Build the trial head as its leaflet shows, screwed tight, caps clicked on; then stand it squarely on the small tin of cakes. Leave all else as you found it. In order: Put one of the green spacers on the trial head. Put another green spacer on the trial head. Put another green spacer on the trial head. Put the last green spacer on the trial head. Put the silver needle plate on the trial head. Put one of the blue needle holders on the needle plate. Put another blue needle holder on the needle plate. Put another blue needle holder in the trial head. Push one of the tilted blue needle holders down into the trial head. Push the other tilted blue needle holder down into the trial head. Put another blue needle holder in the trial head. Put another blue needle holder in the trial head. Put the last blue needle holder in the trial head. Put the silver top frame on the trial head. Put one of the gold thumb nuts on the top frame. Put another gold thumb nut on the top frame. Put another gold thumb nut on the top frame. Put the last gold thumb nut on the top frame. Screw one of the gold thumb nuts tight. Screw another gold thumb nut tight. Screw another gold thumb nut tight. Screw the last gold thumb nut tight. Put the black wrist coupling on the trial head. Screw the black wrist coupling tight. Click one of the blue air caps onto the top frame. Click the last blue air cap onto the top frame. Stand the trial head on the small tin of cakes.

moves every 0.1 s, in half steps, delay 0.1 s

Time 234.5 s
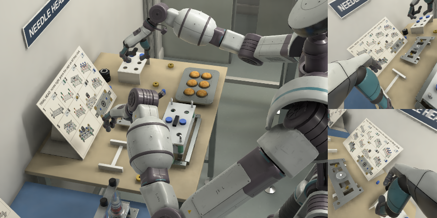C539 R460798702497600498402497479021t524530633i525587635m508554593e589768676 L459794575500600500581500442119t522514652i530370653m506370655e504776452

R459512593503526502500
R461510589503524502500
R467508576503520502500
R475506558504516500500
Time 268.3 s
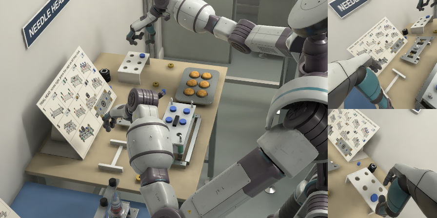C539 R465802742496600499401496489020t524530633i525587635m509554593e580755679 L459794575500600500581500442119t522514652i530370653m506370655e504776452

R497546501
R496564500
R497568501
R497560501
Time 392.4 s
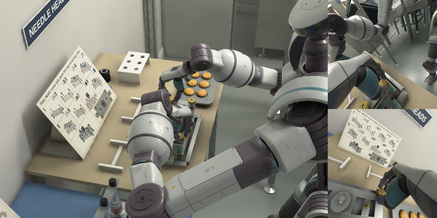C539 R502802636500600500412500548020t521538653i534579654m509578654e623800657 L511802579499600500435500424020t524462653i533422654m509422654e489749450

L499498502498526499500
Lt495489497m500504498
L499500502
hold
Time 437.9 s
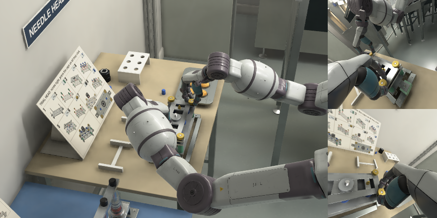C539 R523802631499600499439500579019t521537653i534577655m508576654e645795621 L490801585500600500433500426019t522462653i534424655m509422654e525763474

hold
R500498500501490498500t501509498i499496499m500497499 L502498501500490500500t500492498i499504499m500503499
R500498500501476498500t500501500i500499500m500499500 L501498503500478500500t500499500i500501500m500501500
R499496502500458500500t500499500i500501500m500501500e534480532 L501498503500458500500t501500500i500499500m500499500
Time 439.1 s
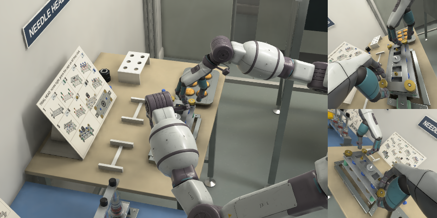C539 R524801631501600502402501479036t521529653i534586655m508586655e656778639 L490801585501600500538499407036t522470654i534414655m509414655e532778457

R500502500497422498500 L502502501500422504500
R499502502498438499500t500505500i500495500m500496500 L500504500499438502500t500494500i500505500m500504500
R500502500498456499500t500508500i500492500m500493500 L501504498499458502500t500491500i500508500m500507500
R499504497t500511500i500489500m500490500 L501504498496480502500t500488500i500511500m500510500
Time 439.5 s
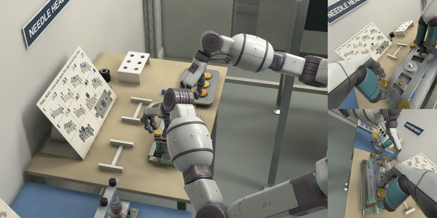C539 R524802632499600501430500429036t521530653i534586655m509587655e647773641 L490801585501600501582500443036t522470653i534414655m509414655e538785463

R498500499498504499500t500511500i500493500m500489500 L502502501496504502500t500490500i500507500m500510500
R500500500500528500500t500499500i500498500m500494500 L500500500499528502500t500502500m500501500
R500500500500550500500t500503499i500496499m500499499 L498502499500550500500t500496498i500503499m500502498
R501500498500568500500t501508498i499494498m500497498 L498502499498568499500t500490497i499505498m499504497
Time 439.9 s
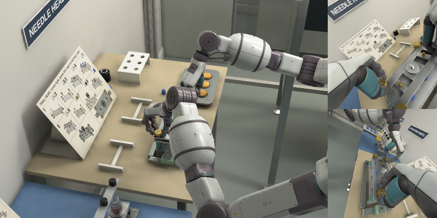C539 R524802632500600500432500426021t521536654i534578656m509577656e646773640 L490801585500600500584500446022t522464654i534422655m509421656e538785464

R500500500500582500500t502514496i499492497m499495497 L498500499498582499500t501485496i499506497m499506497
R502498501499590502500t503517495i498491497m499493497e543530485 L498500499501590498500i499506498
R500498500501592503500m499493497 L498500499502592497500t500486496i499507498m500506498
R498498499501590503500t503515496 L498498499502592497500i499508498
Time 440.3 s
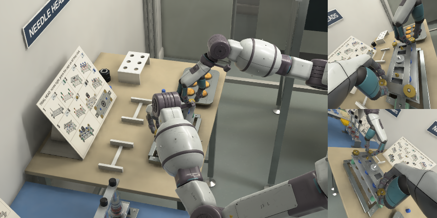C539 R524802631501600500402501480019t520538653i534577655m509577654e656778639 L490802585499600499537499407020t523462653i534422654m508422654e532778457

R500498500501592503500 L502500501502592497500t497487496m500504499
R500498500502592501500 L505500503500594496500t496487496m500501500
R500498500502586501500 L511502502498588496500t497489497i501513497m500501500
R498496499502574501500i499494499m500497499 L514504500498578496500t500490498
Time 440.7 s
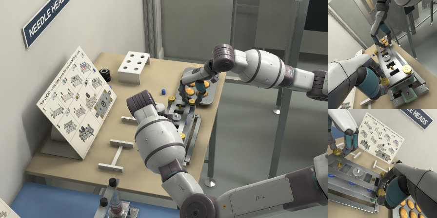C539 R524803631501600499411501546019t520535654i533575654m508575654e655787631 L488801585498600501471500404016t522459652i531418656m509427652e526769462

R498494499503556499500 L515506495495558497500t502493498m500502499
R496494500503536499500t504517496i500497499m500499500 L514506490495538497500t502495499i501508498
R497494501503510499500t502507499i500499499 L506504487497514498500t504498500i499502499m500501500
R497492501503488499500t500499500i500500499m500500499 L504504486497490498500t505501501i499499500m500499501
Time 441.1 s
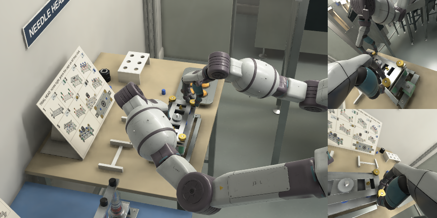C539 R524803631500600499438501578020t519534654i533573654m509574654e646793623 L489801587499600502434501425008t515454650i533423655m509429652e524762474

R497492501503464499500m500500499 L503502488496464500500t506502501i499499500m500498501
R497492501503442499500t500499500i500501500m500501500 L504502491496444500500t506502500i499499500m500497500
R500494500502426501500m500501500 L504502493498428499500t506502500
R502494501500416500500t500499499i500503500m500503500 L503502495500416500500t506502500i499499500m500497500
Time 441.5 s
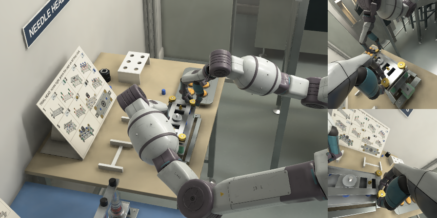C539 R523802631501600500421500561024t520530654i533574654m508574653e651790628 L489801585500600500453500412013t514457651i531419655m509427653e525766467

R501496503500412500500t500497499i500508500m500507500 L507502497502412501500t507507501i500495500m500492501e532560454
R500498504499410502500t501495499i500511501m500511501 L506502499502410501500t508512501i502492499m500489501e542566475
R501502503497408501500t501498500i500509501 L504502500502408501500t508513501i502494499m500491501
R500498504497406501500t501501500e478464524 L501498503501406503500t504509501i502498500m500494501
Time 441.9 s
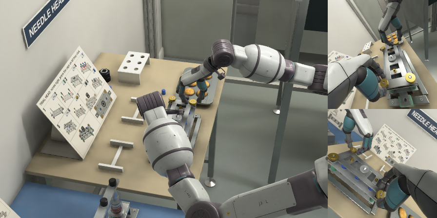C539 R524802631501600502400501502034t520527653i534582654m508582653e657780638 L490801584501600500515499401029t520466652i531415655m509419653e531777458

R499500502496408500500i500502500m501502501 L502502501501408503500t499502501
R498504499496418500500 L500504500501418503500t497498501i501501500
R497502501497432501500t501504500i500498500m500499500 L498502499498430503500i501502500m500501501
R498502499498450499500t500507500i500494500m500495500 L499500502498450503500t499494500i500505500m500505500
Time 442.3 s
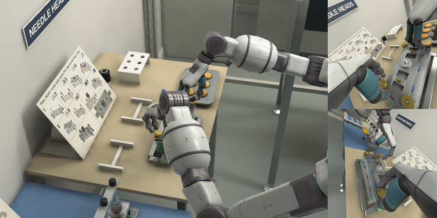C539 R524802632500600501416501446038t521528653i534586655m509587655e650774641 L490801585501600501568500426040t523473653i533412655m509413654e538785462

R500502500498472499500t500510500i500491500m500491500 L502502501498470503500t500492500i500508500m500509500
R500502500498496499500t500511500i500489500m500489500 L501502498499496502500t500489500i500510500m500510500
R500500500500520500500t500506500i500495500m500494500 L501500498499520502500t500489500i500508500
R501500498501544498500t500501499i500498499m500499499 L498500499500542500500t500501500i500506500m501500500
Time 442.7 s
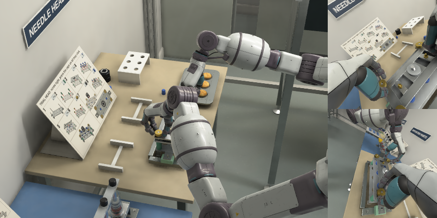C539 R524802632500600500435500424022t521536654i534579655m509579655e645772641 L490801585500600500586500449024t522465654i534420655m509421655e541787466

R500500500500562500500t501507497i499496498m500498498 L498502499500562500500t499497499i500501500m500502499
R500500500499578502500t503512496i499494498m499495497e546540480 L497502501500578500500t500491498i499503499m500505498
R502500501499588502500t503516496i499493498m499493497e537558465 L497502498501588498500t500485496i499504498m499508497
R500500500502592501500t502514497i498492498 L497502498502590497500t500483495i499506498m500508497
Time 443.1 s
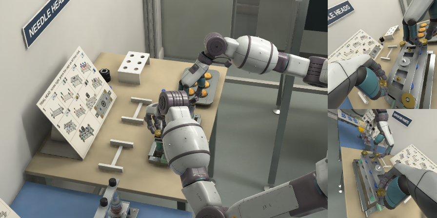C539 R524802631501600500409501458020t521537653i534578655m509578654e653777640 L490801585499600499557500418021t523464654i534424655m509422655e536783460

R500498500502592501500 L496500500502590497500
R499498502502592501500e491544459 L493500500501592498500m500508497
R499500502502592501500 L494500501501592498500t498485496
R500500500502588501500e460536455 L496500502499588497500
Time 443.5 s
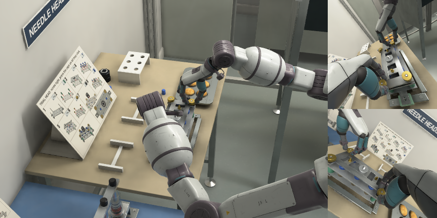C539 R524802631500600499403501525019t521538653i534578655m509577654e656787632 L490802585499600499492499400019t524463654i534425655m509422655e529774459

R500500500503578499500e456520469 L496500502499578497500
R500500500503560499500 L496500502499560497500
R499500502501540498500 L498498503498540499500
R500500500501524498500 L499498502498524499500
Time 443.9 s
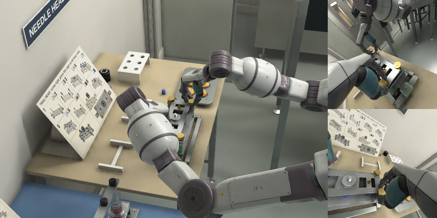C539 R523802631499600499432500573019t521538653i534578655m508577654e648793624 L490802585500600501439500420019t524463654i534425655m509422655e525765471

hold
hold
hold
R499498502501490498500t501507498i499496499m500497499 L499498502500490500500t498492498i500503499m500504499
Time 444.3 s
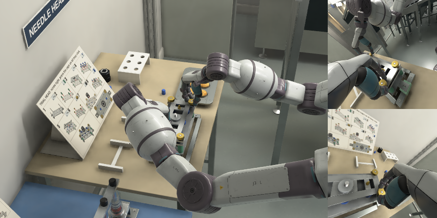C539 R523802631500600500440500580019t521538653i534578655m508577654e645794622 L490801585500600500431500427019t524463654i534425655m509422655e525763475

R499498502501476498500t500499500i500499500m500499500 L498498503500476500500t500499500i500501500m500501500
R502498501500458500500i500501500m500501500 L498498503500458500500t500501500i500499500m500499500
R502498501500440500500m500501500e548472543 L499496502500440500500
R502498501500422500500t499500500i500501500m500502500 L500498500502422501500t500500499i499499500m500499500
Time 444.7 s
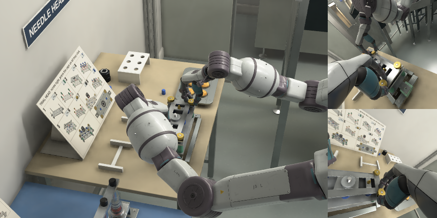C539 R523802631501600500427500569022t521536653i534579655m508577654e648792625 L490801585500600500445500417022t524465654i534424655m509422655e525765470

R501496503499410502500t500499500i500501500 L501498498502412501500t500500499i499499500m500498500
R499498502499408502500t500496500i500505500m500505500 L503502499502410501500t500504500i499495500m500495500e527546451
R499500502497408501500t500493499i500508499m500508500 L502500501502410501500t499508499i500490499m500492499
R501502503497408501500i500506499e495462530 L500502500501408503500t498506500i500490499
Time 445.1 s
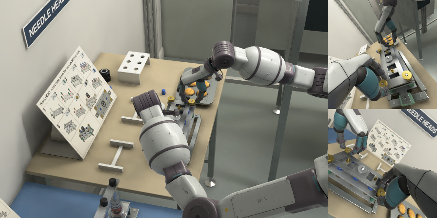C539 R524801631501600502401501513026t521534654i534581655m508580654e657782636 L490801585501600499504499400026t523466653i533421655m509419655e529774459

R501502503497408501500t500497500i500503500 L501504498501408503500t499503500i500495500
R499502502497412501500 L503502499501412503500t499500500
R496498502497422501500m501501500 L502498501501422503500
R498502499496436500500t501504500i500497500m501497500 L502502501498438503500t499495500i500502500m500503500
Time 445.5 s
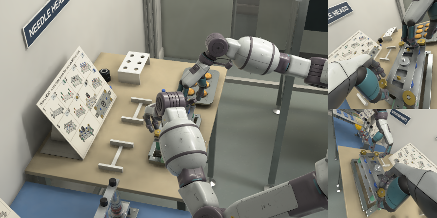C539 R524802632500600502414501448038t521529653i534588655m508587654e652775641 L490801585501600501566500425040t522472653i533412655m509413654e535782459

R500504500497456498500t501507500i500494500m500494500 L502506501496458502500t499492500i500505500m500506500
R500502500498480499500t501510500i500491500m500491500 L500502500499480502500t500489500i500508500m500509500
R499500497500504500500t500511500i500489500m500490500 L502502501499504502500t500489500i500510500m500510500
R501500498500526500500t500500499i500498500m500499500 L501502498497526501500t500501500i500511500m500506500
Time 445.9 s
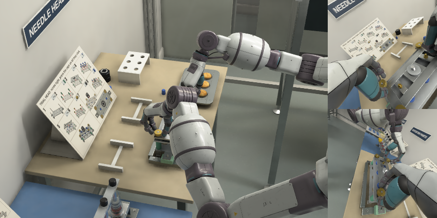C539 R524802632500600500436500423026t522535653i534582655m509581654e645772641 L490801585500600501587500450027t521465653i533417655m509418654e539786465

R500498500500548500500t501504498i499498499m500500499 L499500497497548501500t500498498i500500499m500500499
R500500500500568500500t502510497i499496498m499497498 L498504499500568500500t500493497i500500498m500502497
R500500500500582500500t502513497i499494498m500495498e546544477 L498502499501584498500t501486496i499501498m499504497
R501498498499590502500e532562458 L498498499501590498500t500487497i499503499
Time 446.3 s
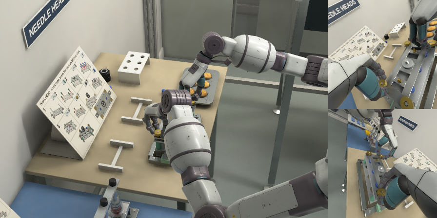C539 R524802632501600500414501448021t521537653i534579655m509579654e652774641 L490802585499600499566500425022t522464653i534422654m509421654e536783460

R498498499499594502500t502512497i499492498m500494498 L496500500501592498500i499503499m500505499
R498498499501592503500e504546460 L494500501502592497500i500504499
R500500500502592501500 L496498502502592497500t498490497
R500500500502592501500 L496498502499592497500t498489497i500505499m500505498
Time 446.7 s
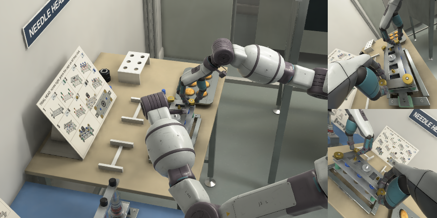C539 R523802631501600499401501513020t521538653i534579655m509578654e656786633 L490802585499600499504499400020t523462652i533422654m509421654e529774457

R498500499502586501500e458530458 L498498503499584497500
R498500499503574499500e453518470 L498498503499574497500
R498500499503556499500 L498498503499556497500
R500500500503536499500 L500498504499536497500
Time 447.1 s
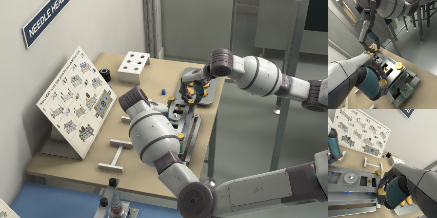C539 R523802631500600499427500569019t521538653i534578655m509578654e649793624 L490802584499600500445500416020t523462653i534423654m509421654e525765469

R500498500501518498500 L500498504500518500500
Rt503511497i498494498m500496499 L501498503500508500500
Rt503509498i499495498m500497499
hold
